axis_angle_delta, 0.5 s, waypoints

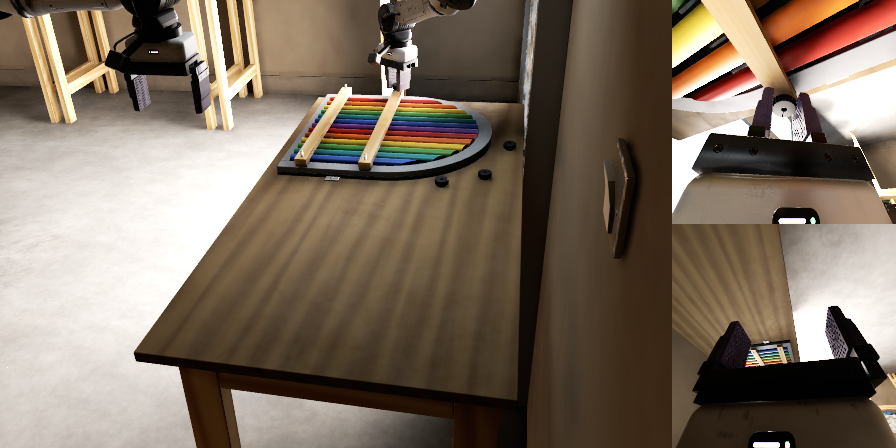R 442 73 297, 0 0 -100, 0 -100 0, 94. L -343 299 59, 0 0 -100, -58 -81 0, 26. Base. Camera 1387 594 669, -83 -23 -50, -24 97 -6

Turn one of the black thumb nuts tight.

right position: 0.0 0.0 0.0
left position: 0.1 0.0 0.0; rotation: 0.00 0.00 -1.00 61.9; gripper: 1.7
